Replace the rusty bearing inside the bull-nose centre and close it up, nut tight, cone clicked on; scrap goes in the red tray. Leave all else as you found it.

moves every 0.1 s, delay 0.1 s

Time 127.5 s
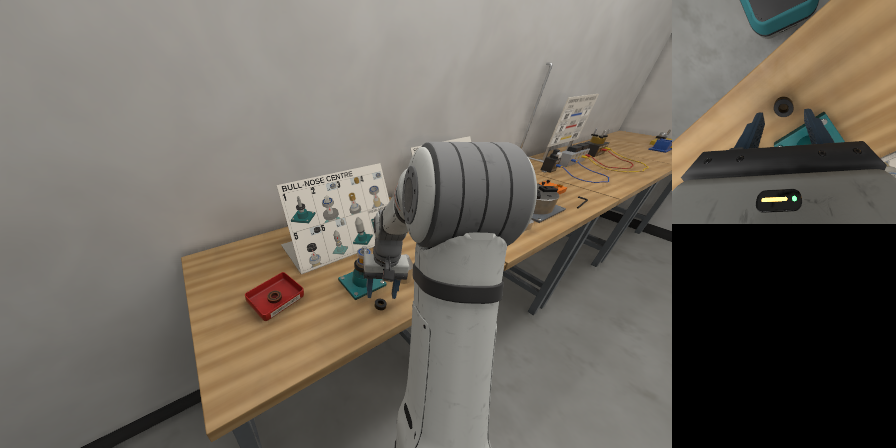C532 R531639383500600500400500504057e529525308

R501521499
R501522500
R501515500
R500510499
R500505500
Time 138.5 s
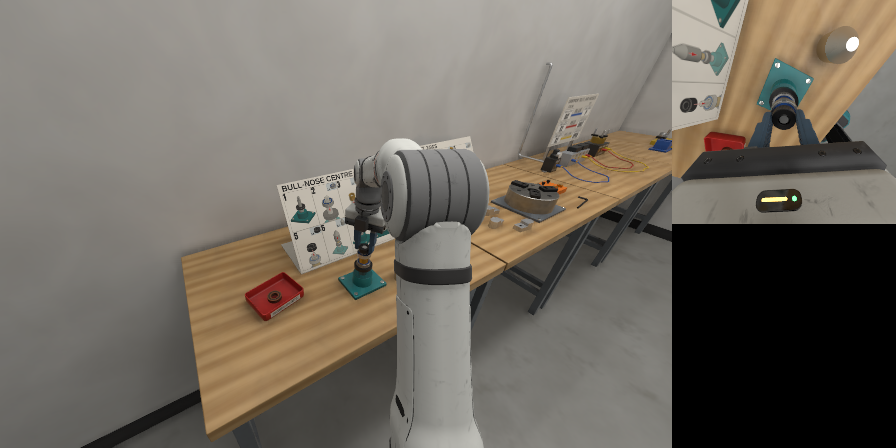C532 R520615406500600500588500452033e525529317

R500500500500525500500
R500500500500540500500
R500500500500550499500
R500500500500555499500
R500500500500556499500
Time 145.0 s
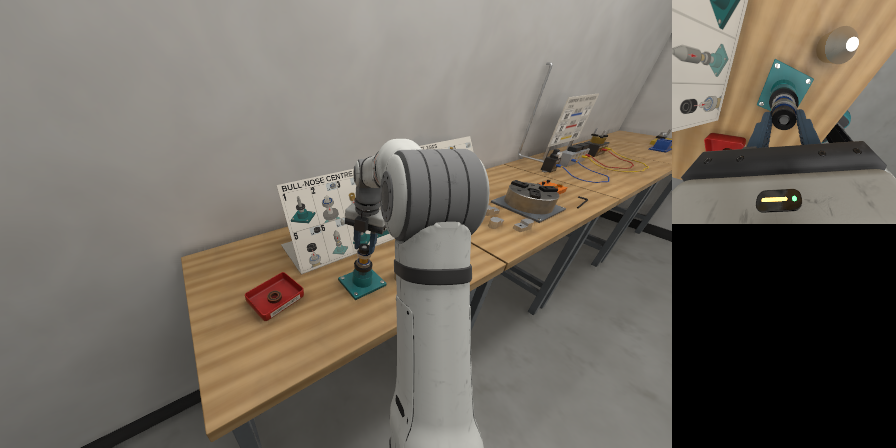C532 R520615406500600500588500452032e525529317

hold
hold
R500500500500503500500
R500500500500516500500
R500500500500532500500
R500500500500545500500
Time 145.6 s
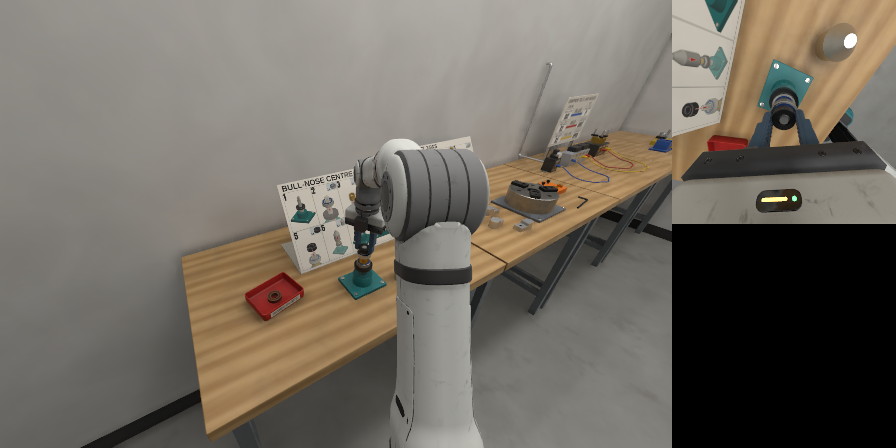C532 R520615406500600500579500438032e525529317

R500500500500553500500
R500500500500557500500
R500500500500557500500
R500500499500557500500
R500500499499557500500
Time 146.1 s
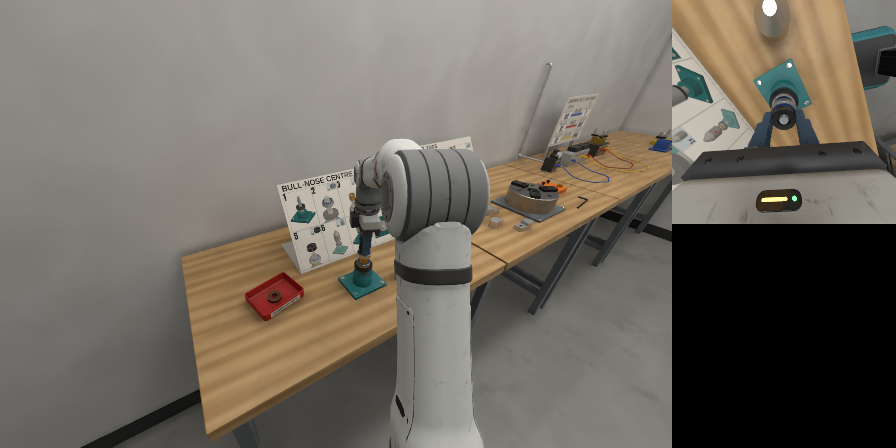C532 R520616406500600500492500400032e525529317

R500500499499557500500
R500500499499557500500
R500500499499557500500
R500500499499557500500
R500500499499557500500
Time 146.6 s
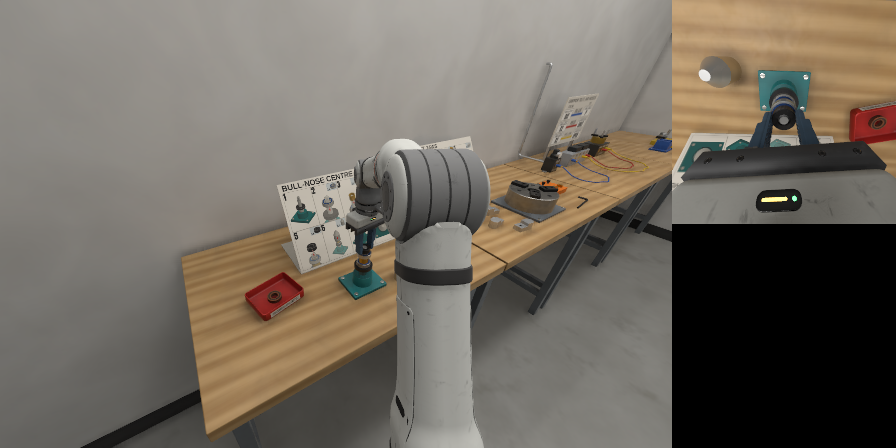C532 R520616406500600501410500457032e525529317

R500500499499557500500
R500500499500557500500
R500500499500558500500
R500500499499558500500
R500500499499557500500
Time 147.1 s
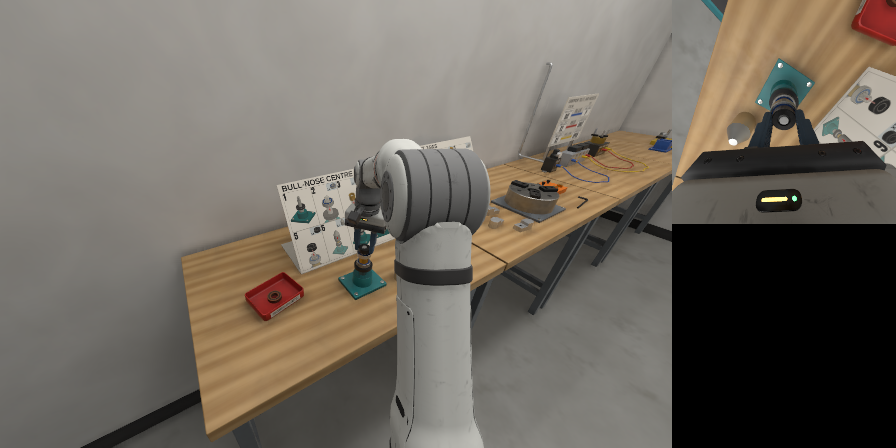C532 R520616406500600500418500558032e525529317

R500500499500557500500
R500500499500557500500
R500500499499557500500
R500500499499557500500
R500500499499557499500
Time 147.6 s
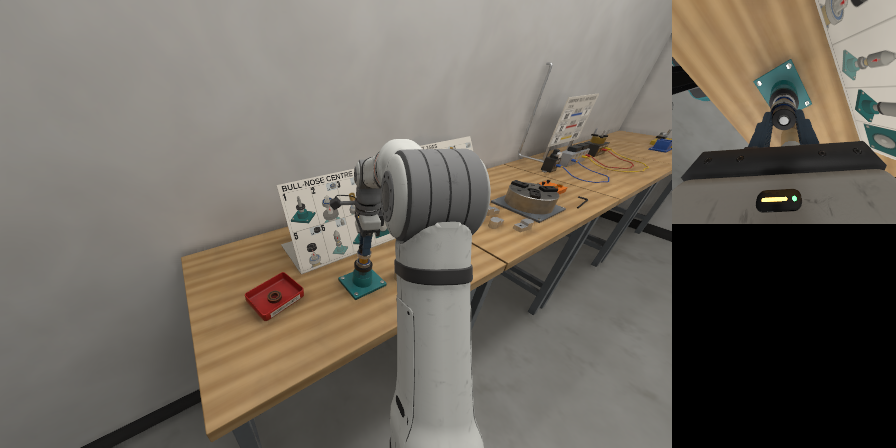C532 R520616406499600500509500600032e525529317

R500500499499555499500
R500500499499548500500
R500500500500537500500
R500500500500521500500
hold
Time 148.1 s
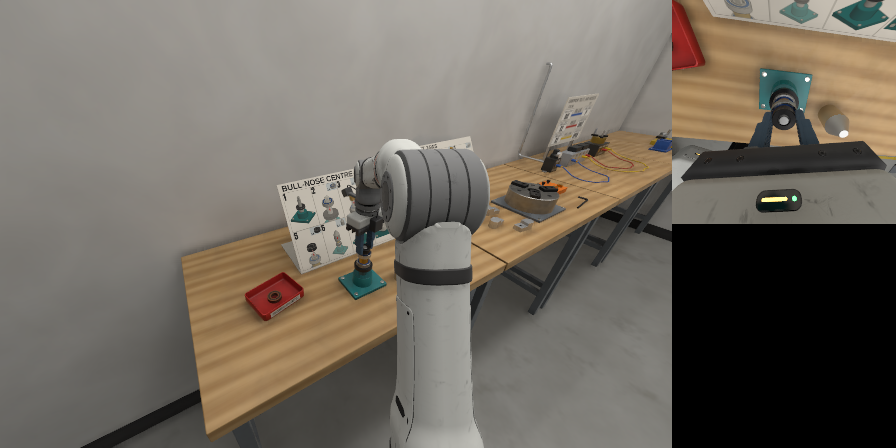C532 R520616406500600500580500560032e525529317

hold
hold
R500500500500500500515
R500500500500500500510
hold
hold
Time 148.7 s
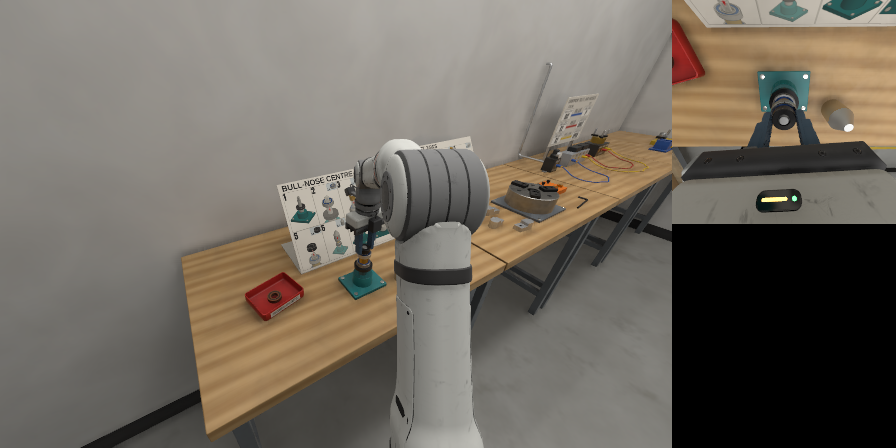C532 R520616406500600500582500558042e525529317

hold
hold
R500500499500491500500
R500500499500476500500
R500499500500460500500
R500499500500449500500
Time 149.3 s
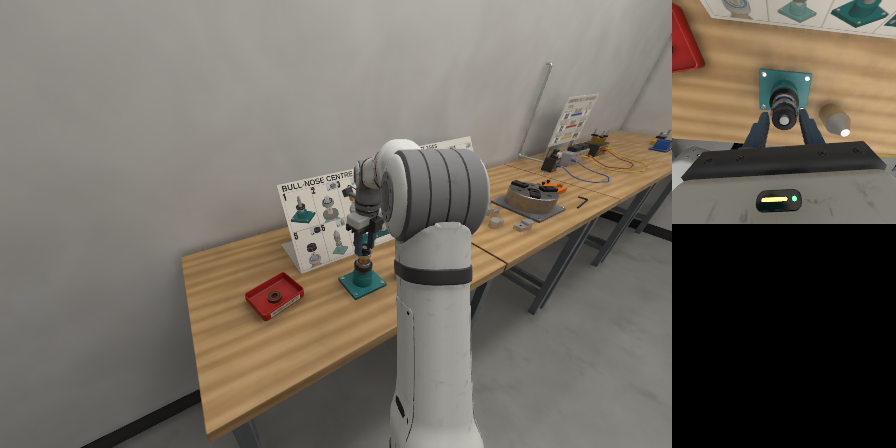C532 R520616406500600500559500581042e525529317

R500500500500444500500
R500500500500442501500
R500500500500442501500
R500500500500442500500
R500500500500442500500
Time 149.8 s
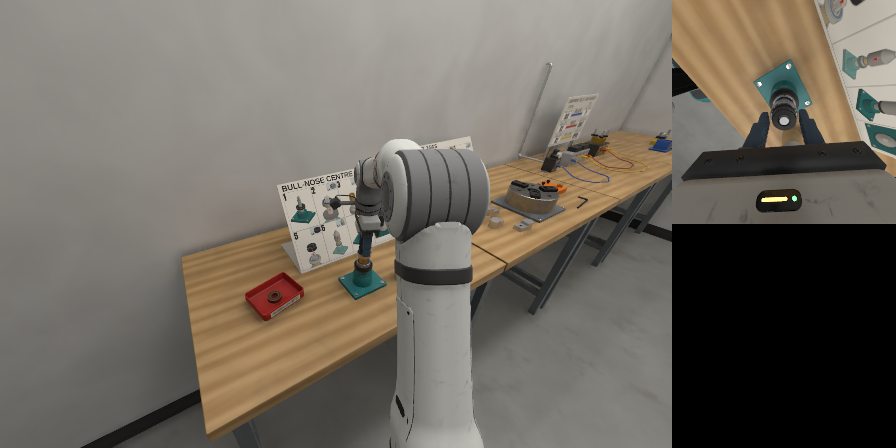C532 R520616406500600500459500591042e525529317

R500500500500442500500
R501500500500442500500
R500499500500441500500
R500499500500441500500
R500500500500442500500
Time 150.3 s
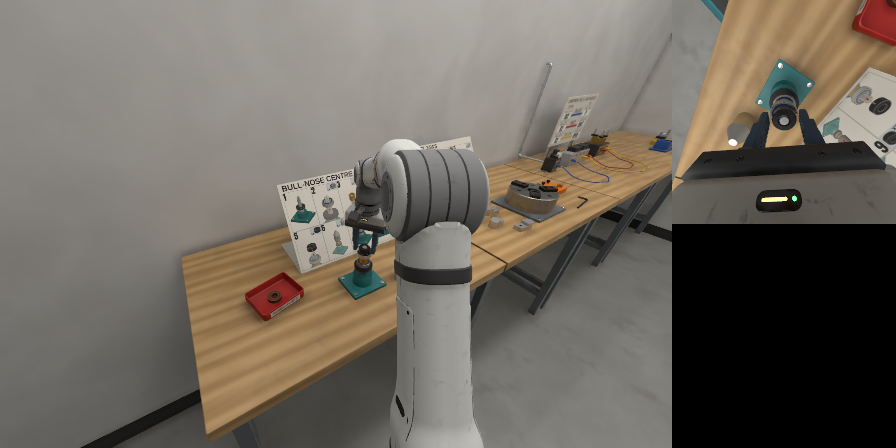C532 R520616406500600500400500507042e525529317

R500500499500442500500
R500500499500442500500
R500500500500442501500
R500500500500442501500
R500500500500442500500
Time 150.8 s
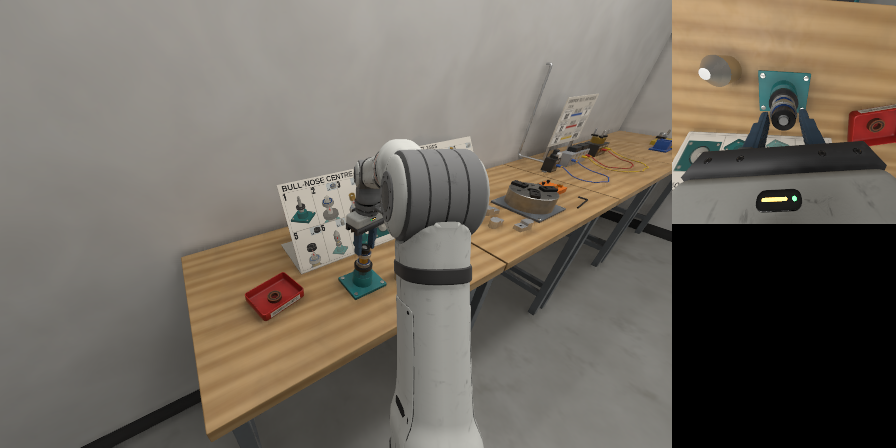C532 R520616406499600500446499416042e525529317

R500499500501442500500
R500499500501442500500
R500500500500442500500
R500500500500442500500
R500500500500442500500
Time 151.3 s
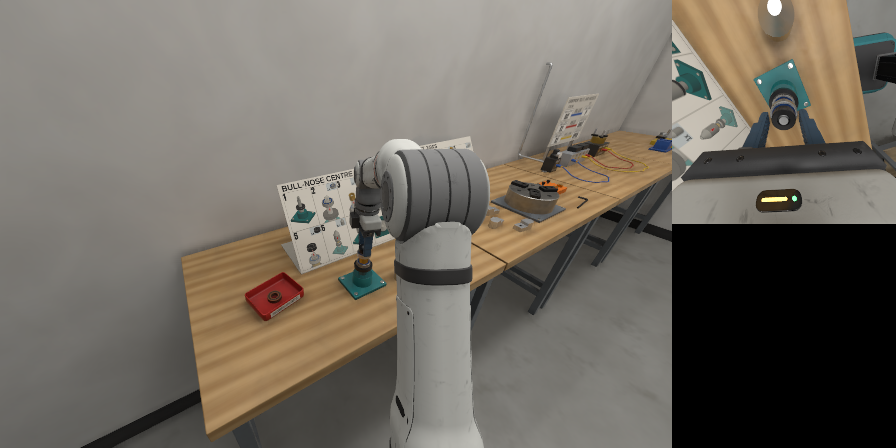C532 R520616406500600500538500408042e525529317

R501500499500450500500
R500500500500465500500
R500500500500480501460
R500499500500492501460
R500499500500498500460
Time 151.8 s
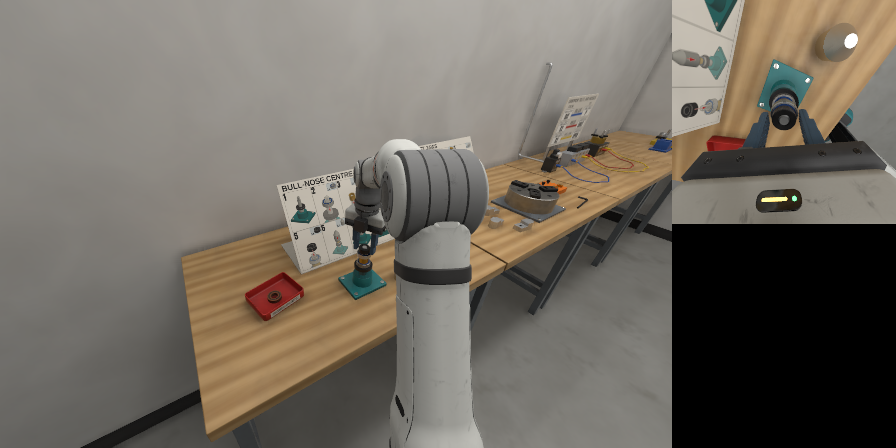C532 R520616406500600500587500451038e525529317

R500500500500500500466
hold
hold
R500500500500509500500
R500500500500525500500
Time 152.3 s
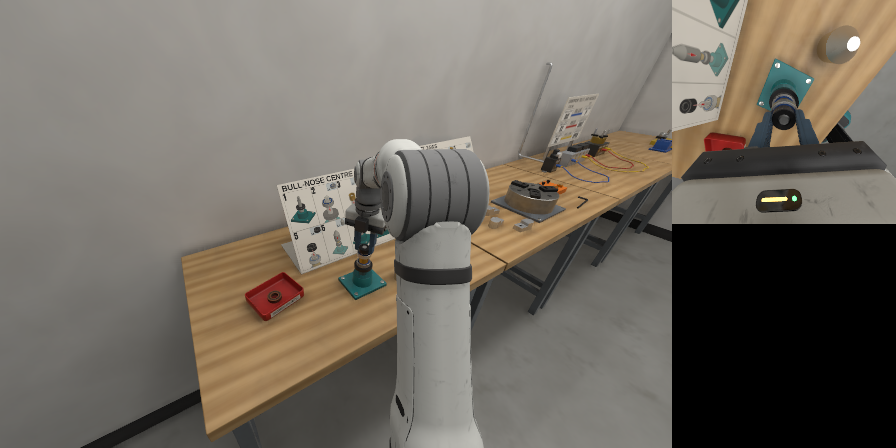C532 R520616406500600500585500448032e525529317

R500500500500540499500
R500500500500550499500
R500500500500555500500
R500500500500556500500
R500500500499557499500
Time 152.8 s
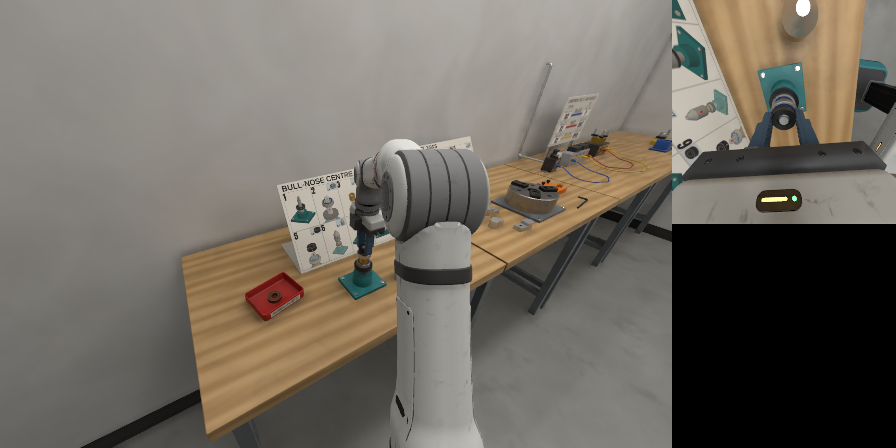C532 R520616406499600500523501403032e525529317

R500500500499557500500
R500500500499557500500
R500500499499557500500
R500500499499557500500
R500500499499557500500
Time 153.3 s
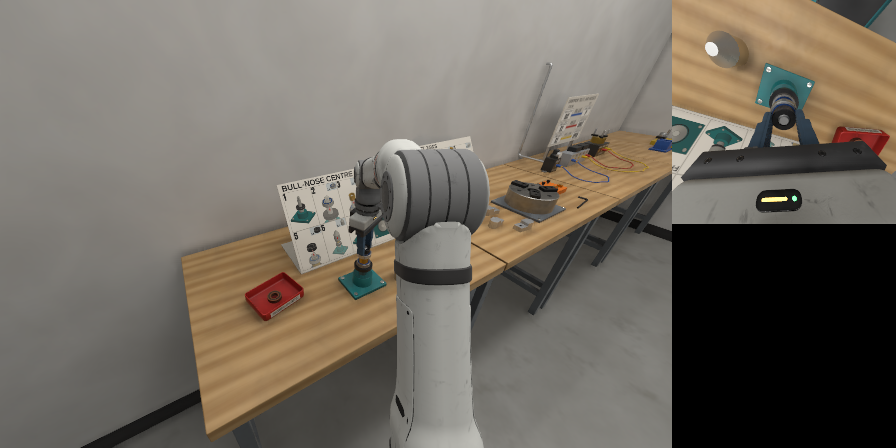C532 R520616406500600500427500431032e525529317

R500500499499557500500
R500500499499558500500
R500500499499558500500
R500500499499557500500
R500500499499557500500
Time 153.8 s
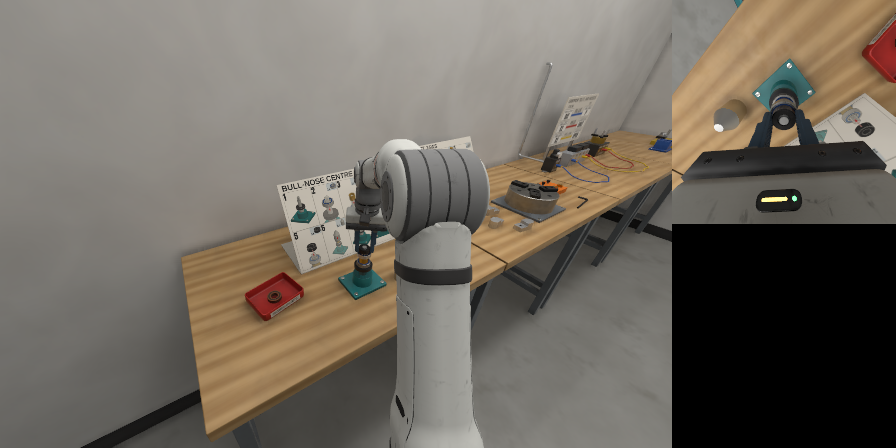C532 R520616406500600500404500530032e525529317

R500500499499557500500
R500500499499557500500
R500500499499557500500
R500500499499557500500
R500500499499557500500
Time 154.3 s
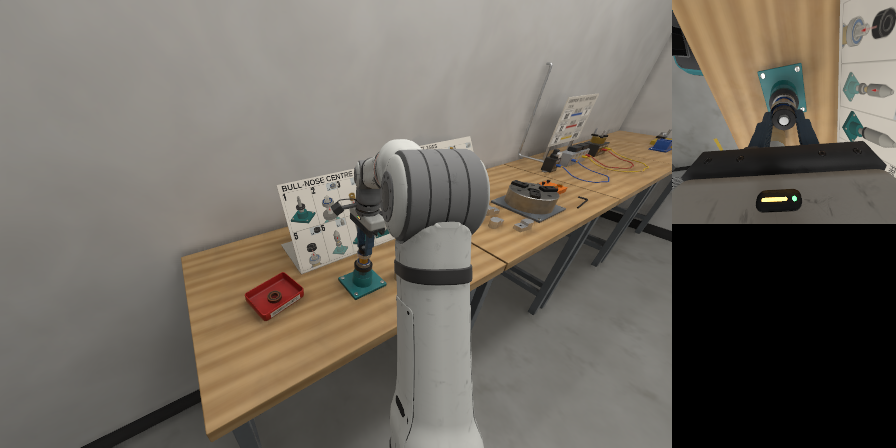C532 R520616406500600500478499598032e525529317

R500500500499557500500
R500500500499557500500
R500500500499552500500
R500500500499543500500
R500500500499529500500
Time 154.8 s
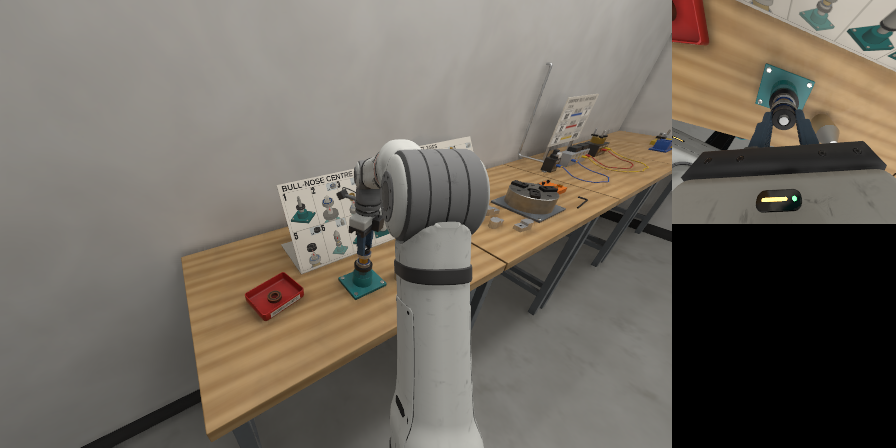C532 R520616406500600500570500572032e525529317

R500500500499514500500
hold
hold
R500500500500500500514
R500500500500500500510
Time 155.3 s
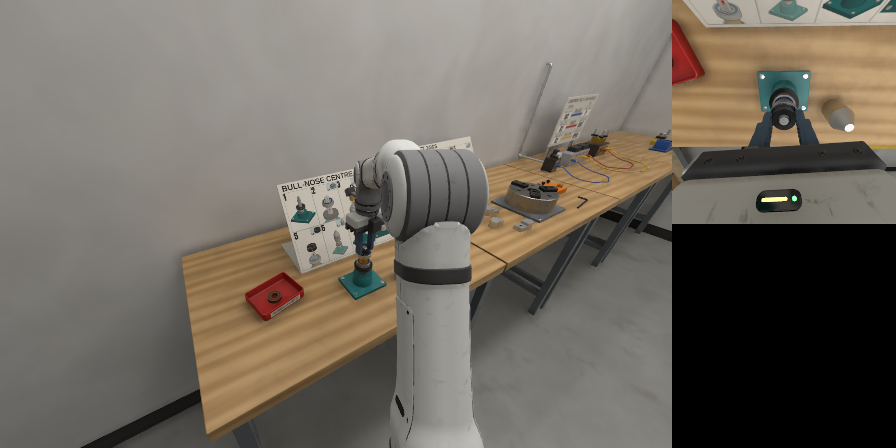C532 R520616406500600500582500557033e525529317

hold
hold
R500500499500497500500
R500500500500483501500
R500499500500467501500
